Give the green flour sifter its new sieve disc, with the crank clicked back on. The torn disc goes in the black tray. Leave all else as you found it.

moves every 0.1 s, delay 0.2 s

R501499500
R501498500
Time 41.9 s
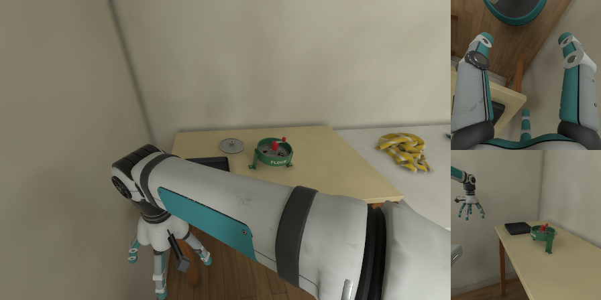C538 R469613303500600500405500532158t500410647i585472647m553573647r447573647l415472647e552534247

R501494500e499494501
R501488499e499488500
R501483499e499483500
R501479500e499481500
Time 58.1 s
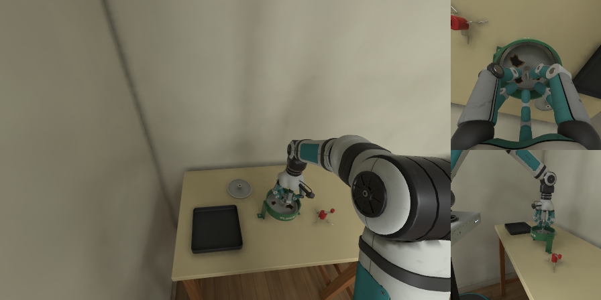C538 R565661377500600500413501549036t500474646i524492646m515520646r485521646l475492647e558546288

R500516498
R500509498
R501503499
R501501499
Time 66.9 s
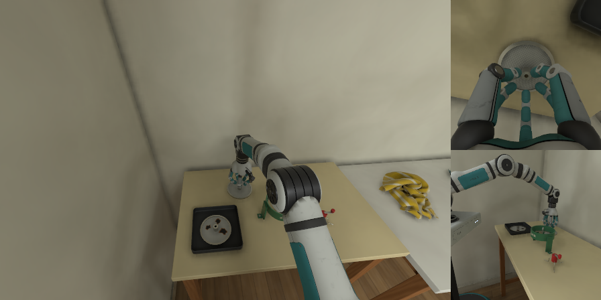C538 R520680415500600500413500549037t500474647i525492647m516521647r485521647l475492647e539582321

hold
hold
R500507499
R500516499
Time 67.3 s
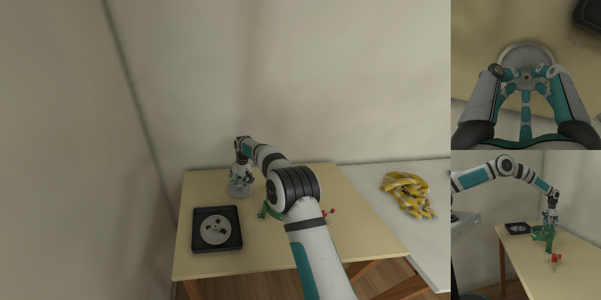C538 R520681415500600500413500549037t500474647i525492647m516521647r485521647l475492647e539582321

R500518499
R500513498
R500508498
R500505498
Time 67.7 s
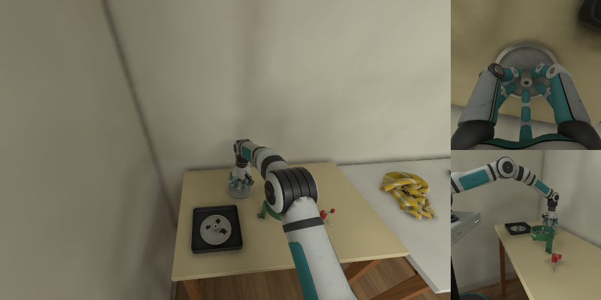C538 R520687415500600500413500549037t500474647i525492647m516521647r485521647l475492647e539585323

R500502499
hold
hold
Rt500503500i498501500m499498500r501499500l502501500
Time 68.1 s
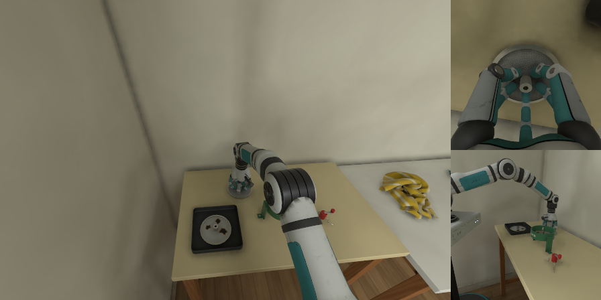C538 R519690415500600500413500549037t500474647i525492647m516521647r485521647l475492647e538586323

Rt500506500i495502500m497496500r503496500l505502500
Rt500506500i495502500m497496500l506502500
Rt500506500i494502500m497496500r503496500l506502500
Rt500506500i494502500m497495500r503496500l506502500
Rt500506500i494502500m497495500r503496500l506502500
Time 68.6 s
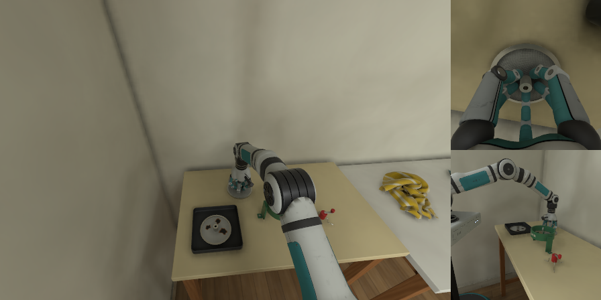C538 R519690415500600500413500549029t500479647i522493647m513519647r487518647l479493647e538586323

Rt500506500i494502500m496495500r503495500l506502500
Rt500501499i494502499m499499499r500499499l502500499
Rt500504498i497501499m498497498r502497499l504501498
Rt500512494i488504493m491488492r508488493l515504492
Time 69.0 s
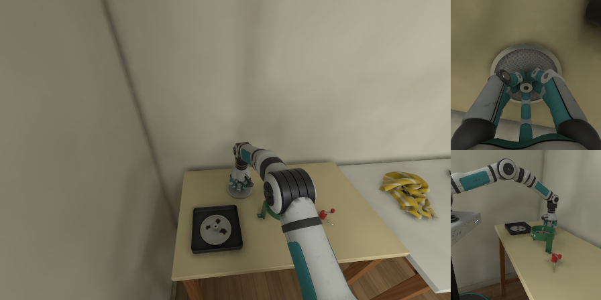C538 R519690415500600500413500549020t500484648i516495647m511515648r489515648l484495648e538586323

Rt500519489i478507485m485480485r515480485l525508484
Rt500523485i471509478m481474478r519474478l531510477
Rl529510478
Rl528511478
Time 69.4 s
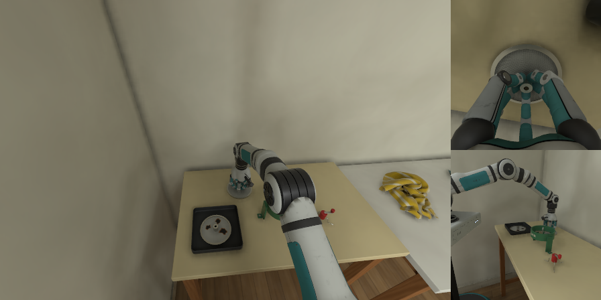C538 R519690415500600500413500549016t500487647i514497647m510513647r490514647l486495647e538586323

Ri472507479
Rm481476479
hold
R501497498
R501488498
R502476498i472506479l528512478
R505463495
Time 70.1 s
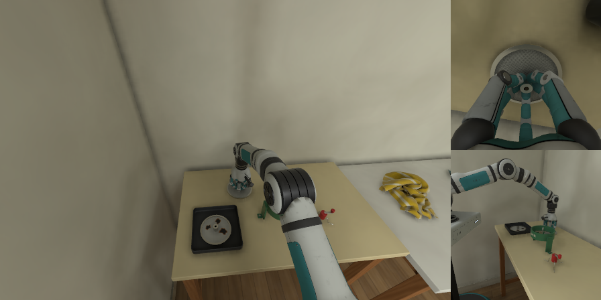C538 R519690415500600500413500549016t500487647i514497646m510513647r490514647l486495647e538586323

R510454491
R517453484m480476478l527513478
R524458479
R529463474
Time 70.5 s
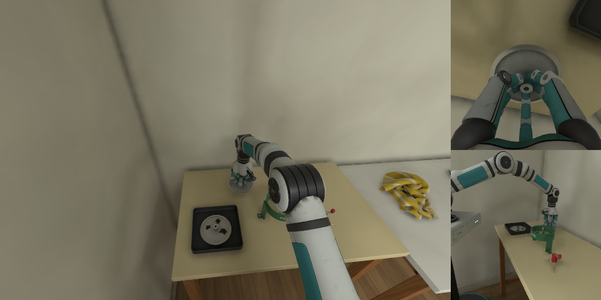C538 R522676413500600500413500549016t500487647i514497646m510513647r490514647l486495647e540577319

R532468471
R535473469
R537477468t500520487i472505479l527513479
R538480467
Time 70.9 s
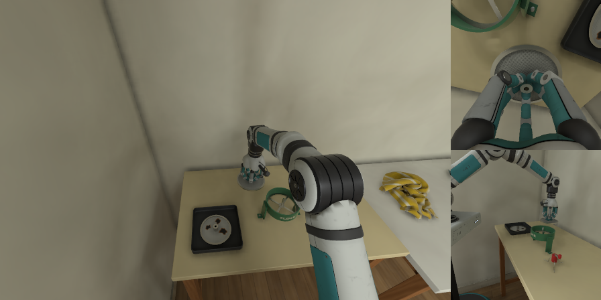C538 R533660403500600501413499549016t500487646i514497646m510513647r490514647l486496647e546561307

R538483466
R539487466
R538492467
R532502471
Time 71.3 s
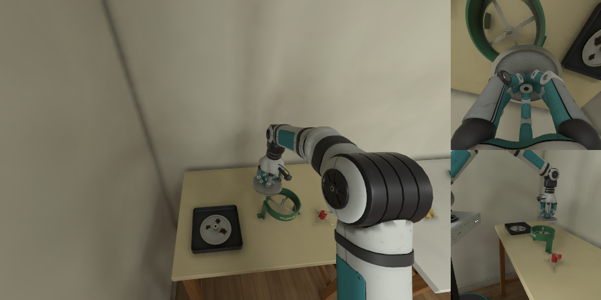C538 R549651389500600501413499549016t500487646i513497646m510513647r490514647l486496647e553550294

R523512478
R513517488
R506516495i472504480r519475478l527514479
R502513498
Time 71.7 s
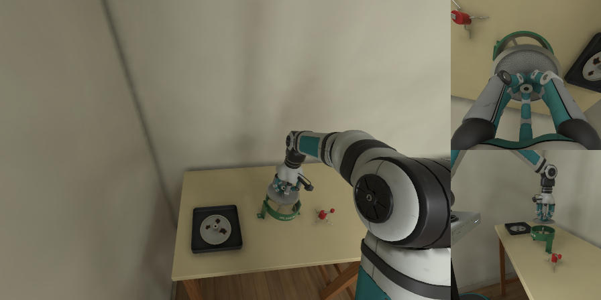C538 R563652378500600500413499549016t500487646i513497646m510513647r490514647l486496647e557545286

R500510499
R500508498
R500507498m479477478
R501504499
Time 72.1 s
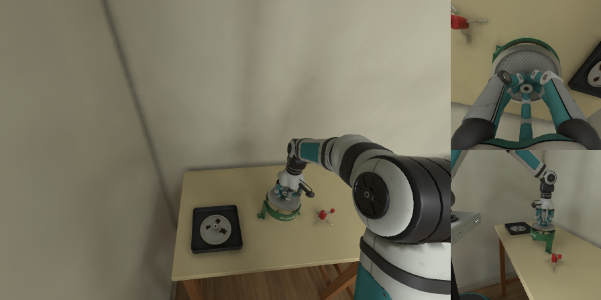C538 R564659377500600500413500549016t500487647i513497646m510513647r490514647l486496647e558546288

hold
hold
hold
R500508499
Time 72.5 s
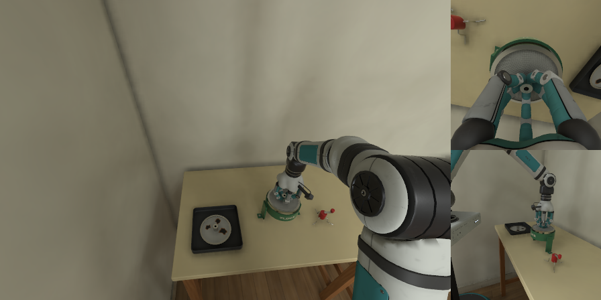C538 R564661376500600500413500549016t500487647i513497646m510513647r490514647l486496647e558546289

R500518499
R501522499
R501519499
R501513498m478477478r519474477l527515478
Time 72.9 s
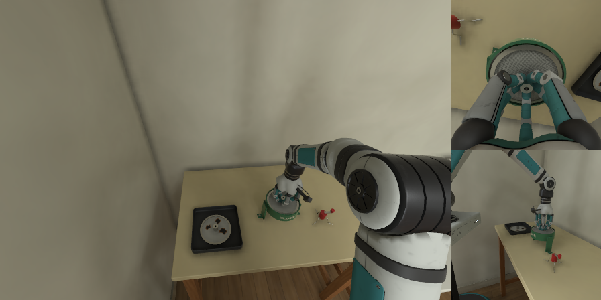C538 R564666377500600500413500549016t500487647i513497646m510513647r490514647l486496647e558547291

R501507498t500515491i478504486m483482485r515480484l521511485
Rt500505498i492501496m494494496r505492496l508504496
Rt500499500i501500500m501500500r500500501l500499500
R500500499r500501500
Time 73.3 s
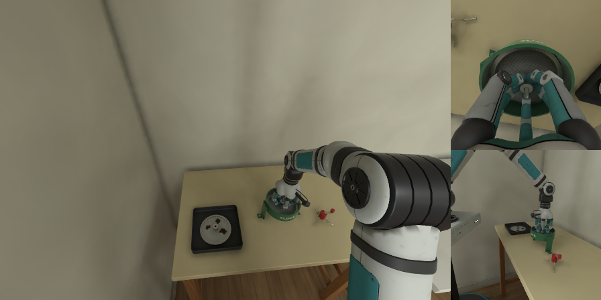C538 R565671377500600500413500549017t500486647i514497647m511514647r490515647l485496647e558549294

Rt500500499m500500499l500500499
Rt500500499i500500499m500501499r500500499l499501499
Rt500498499i502499499m501503499r498502499l497500499
Rt500492500i506497500m503506500r496505499l493499500
Rt500488500i510496500m504508500r494508499l490497500
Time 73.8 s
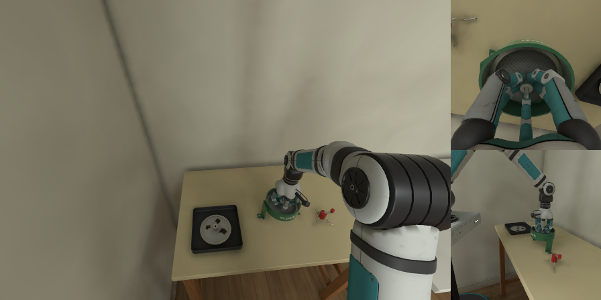C538 R564672377500600500413500549021t500484647i516496646m512515647r489516647l484495647e558549294

Rt500488500i511496500m505508500r493508500l490496500
R501496499i508497500r495505500
R501486499r498502500
R502475499m500501500
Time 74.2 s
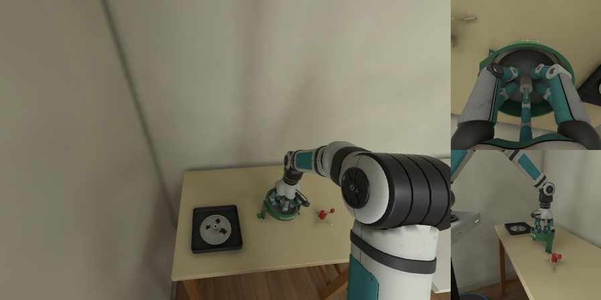C538 R564672376500600500413500549042t500472646i526492646m517523646r483524646l474492647e558549294

R505463498r501499500
R512458497
R526465495
R539477494
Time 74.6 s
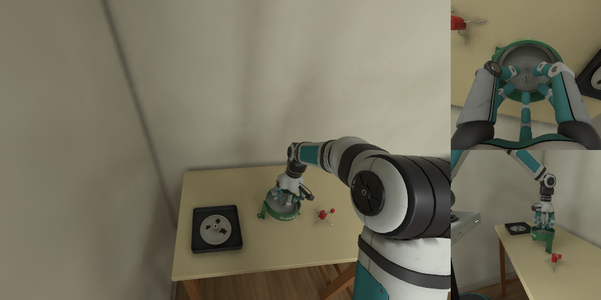C538 R567657376500600500413500549045t500470646i528491646m517525646r482524646l472491647e558545287

R548489493
R552499492
R553506492
R552510492
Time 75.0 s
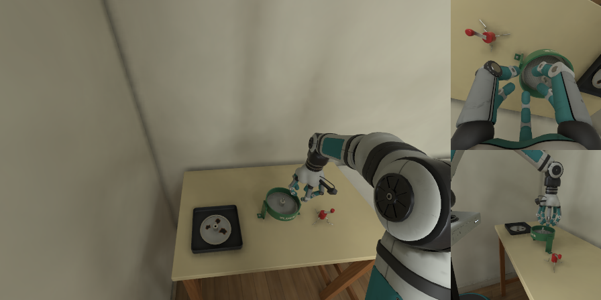C538 R586652374499600500413499549044t500470646i529491646m517525646r483524646l472491647e564544285

R548518492
R542526493
R530530495
R517528497
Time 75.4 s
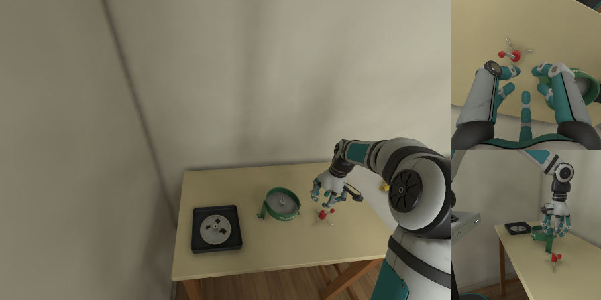C538 R605658371499600500413499549044t500470646i529491646m517525646r483524646l472491647e570547287

R507520497
R501511498
R500504499
R500501499
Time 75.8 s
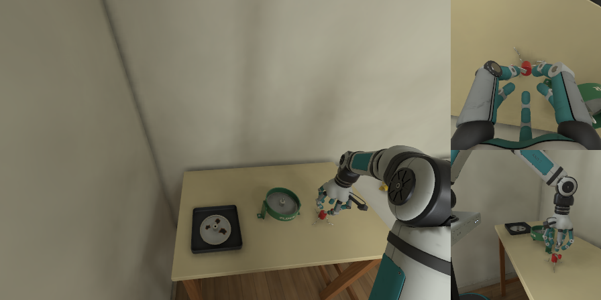C538 R612669370500600500413500549044t500470646i529491646m517525646r483524646l472491647e576551292

hold
hold
R500501499
R500508499
R500516499
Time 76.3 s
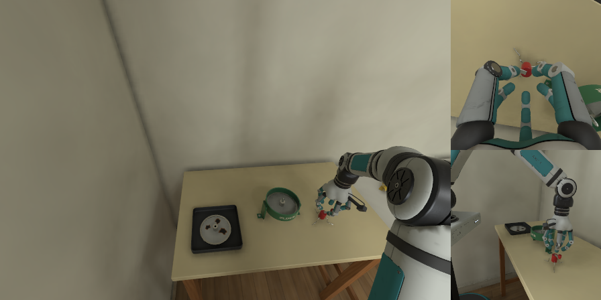C538 R612670370500600500413500549044t500470646i529491646m517525646r483524646l472491647e576552292

R500523499
R500525498
R500522499
R500517499
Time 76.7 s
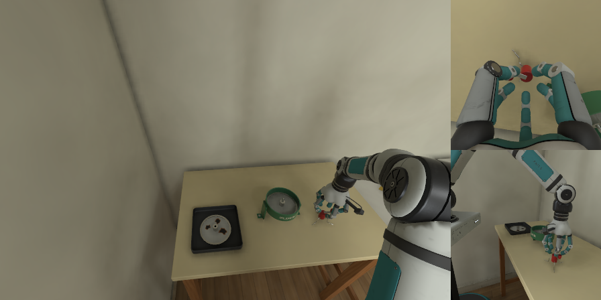C538 R611676370500600500413500549044t500470646i529491646m517525646r483524646l472491647e577554295

R500510499
R501505498
R501502499
R500500499
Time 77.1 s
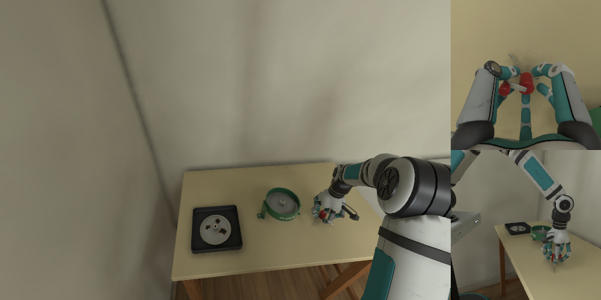C538 R611684370500600500413500549044t500470646i529491646m517525646r483524646l472491647e579557298

hold
Rt500501500i499500500m500499500r501499500l502501500
Rt500504500i496501500m498496500r503497500l505502500
Rt500504500
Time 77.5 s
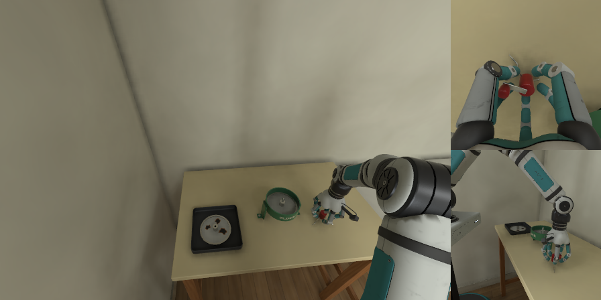C538 R611685370500600500413500549044t500470646i528491646m517525646r483524646l472491647e579557299

Rt500504500i496501500m498496500r502496500l505502500
Rt500504500i496501500m497496500r502496500l505502500
Rt500504500i496501500r502496500l505501500
Rt500504500i496501500m497496500r503496500l505501500
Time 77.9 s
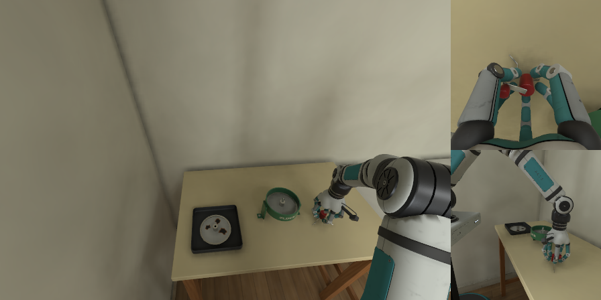C538 R611685370500600500413500549035t500475646i524492646m515521646r485520646l477493647e579557299

Rt500504500i496501500m497496500r503496500l505502500
Rt500504500i496501500m497496500r503496500l505502500
Rt500504500i496502500m500501500r501500500l501500499
Rt500505500i500501500m500501499
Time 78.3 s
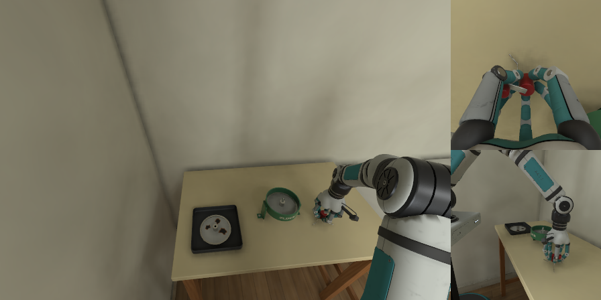C538 R611685370500600500413500549025t500480646i520493647m513517647r488516647l482494648e579557299

Rt500506497i491503495m493491495r507491495l512504494
Rt500517489i475507483m482476482r517476482l528510482
Rt500526480i463511469m475466468r524466467l539514468
Rt500529478i460512465m473465463r525465462l540516463
Rt500528479
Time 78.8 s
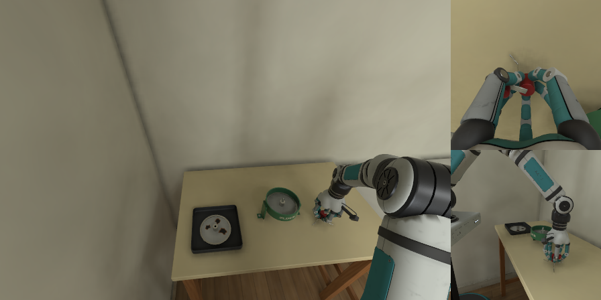C538 R611685370500600500413500549022t500483646i518495646m513516646r489516647l484493646e579557299

Ri461511466
Rl538517465
Rr524464463
R500498499
R500489499
R500478499
R498465499
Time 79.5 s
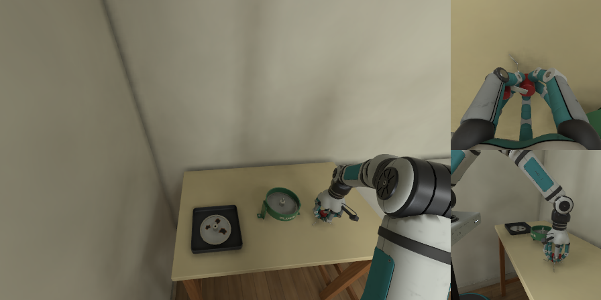C538 R611684370500600500413500549020t500484645i517496645m513515646r490515646l485494646e578557298

R495456499t500527480r524464462l537518465
R490452500
R484453502
R476457503
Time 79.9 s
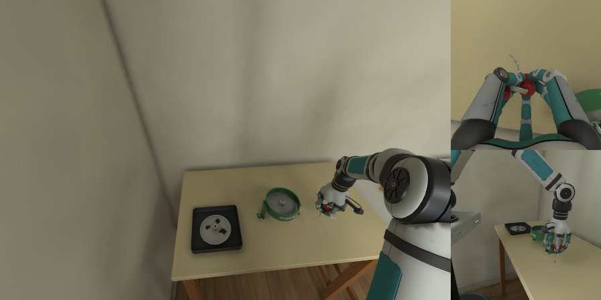C538 R610671370500600500413500549020t500484645i517496645m513515646r490515646l485494646e575552292

R468463504
R461471505
R456479505i461510466m472466463l537519465
R453485505
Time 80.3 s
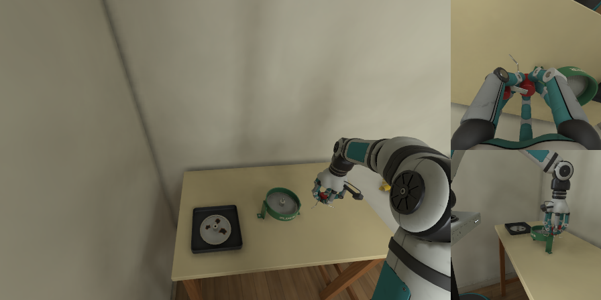C538 R600653372500600500413500549020t500484645i517496645m513515646r490515646l485494646e569546285

R452490506
R454498505
R458506504
R469517503
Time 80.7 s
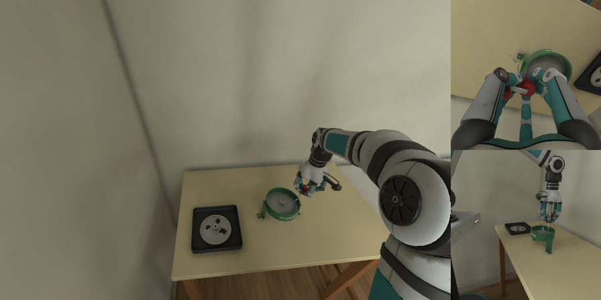C538 R580646375501600500413500550020t500485645i517496645m512515646r490516646l485494646e561543282

R481525502l536520465
R491523500
R497517499
R500512498
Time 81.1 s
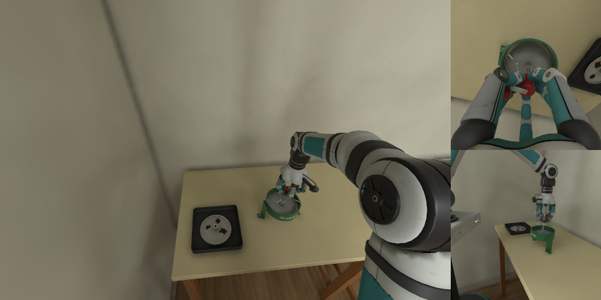C538 R565653377500600500413501549020t500485645i517496645m512515646r490516646l485494646e558544286

R501510498
R501508499
R501506499
R501503499t501526480m471467463l536520465
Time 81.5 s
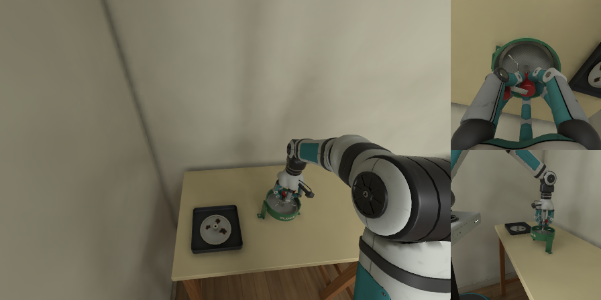C538 R564660377500600500413500549020t500485645i517496645m513515646r490516646l485495646e558546289

hold
hold
R500504498
R500509498
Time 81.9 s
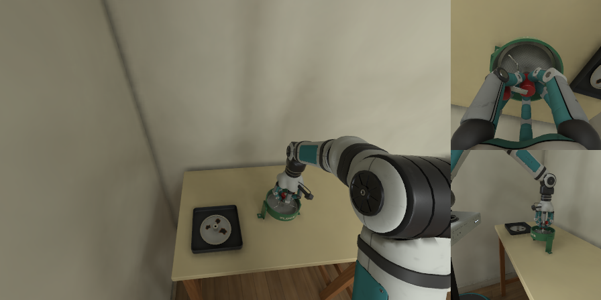C538 R565661377500600500413500549020t500485645i517496645m512516646r490516646l485495646e558546289

R501511499
R501511499t501526481r524463461l536521466
R501511498
R501513498
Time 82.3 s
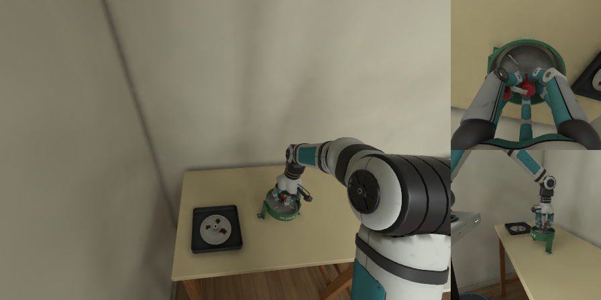C538 R564664377500600500413500549020t500485645i517496645m512516646r490516646l485495646e558547291

R501513498t500527480i462511466m474465464r524465464l540513463
hold
hold
R501508498
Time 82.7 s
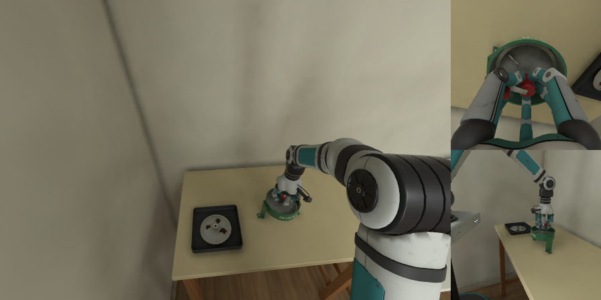C538 R565665378500600502413499549020t500485645i517496645m512516646r490516646l485494646e558548292

R501502498
R501499498
R501496498
hold
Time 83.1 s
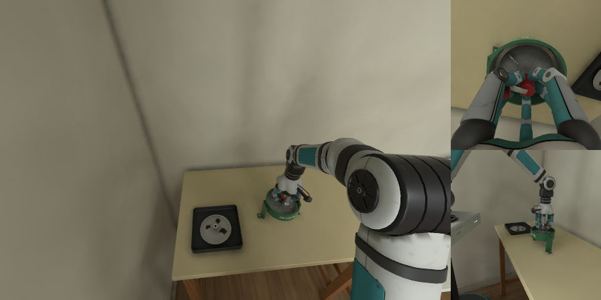C538 R564665377499600501413499549020t500484645i517495645m512515646r490515646l485493646e558547291

R501496498
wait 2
R501497498t500515491i478507486m485480485r514480485l523509485
R501498498t500499500i499500500m500499500r500499500l501500500
R501499498i501500500m500501500r500501500l500499500
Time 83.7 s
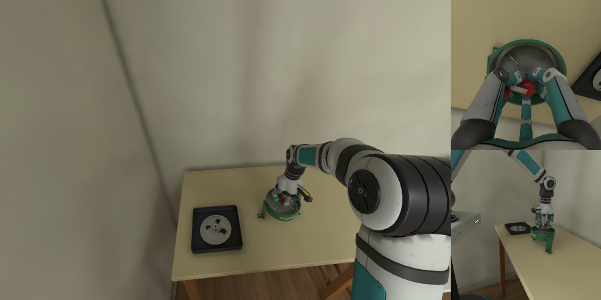C538 R565665376499600500413499549020t500484645i517495645m512515646r490515646l485493646e558547290

Rl500500499
Rt500500499i500500499m500500499r500500499l500500499
Rt500499499l500500499
Rt500497499i502499499m501502499r499502499l498499499
Rt500497500i503498499m501502499l497499499
Ri502499500l498499500
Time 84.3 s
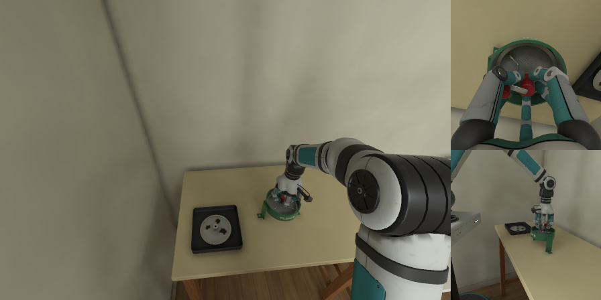C538 R565665377500600500413500549026t500482645i520495646m514518647r488518647l483493646e558547290

R500497499t500498501i502499501m501502501r499502500l498499501
R500489499t500494501i505498501m503504501r496504500l493498501
R500478499t500490502i508497501m505507501r494506501l489498501
R501464499t500487501i511496501m506509500r493508501l487497500
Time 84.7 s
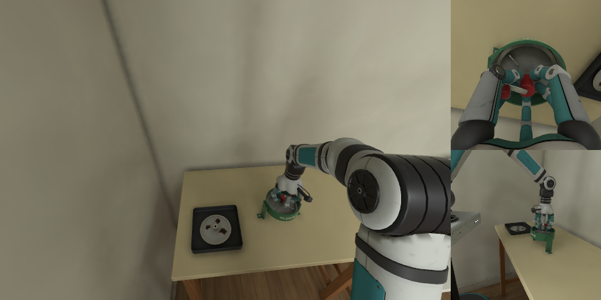C538 R565664377500600500413500549031t500479645i522494645m515520646r487520646l480492646e558547290

R501455497t500487500i512496500m506510500r493509500l487497500
R500454490t500488500i512496500m506510500r493510500l488497500
R499457481t500489500i512496500m507510500r492510500l488497500
R498466470t500489500i511496500m507510500r492510500l489497500
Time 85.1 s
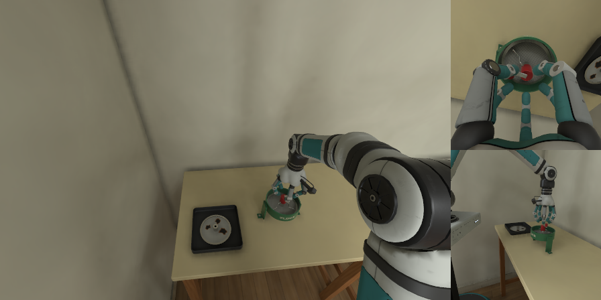C538 R564648376500600500413500549058t500463646i535489646m522530647r479529646l465488646e557542281

R498476463t500489500i511496500m507510500r493509500l489496500
R498485468t500489500i511496500m507509500r493509500l489496500
R499492478t500489500i511496500m507509500r493509500l489496500
R500497487t500489500i511496500m507509500r493510500l489496500
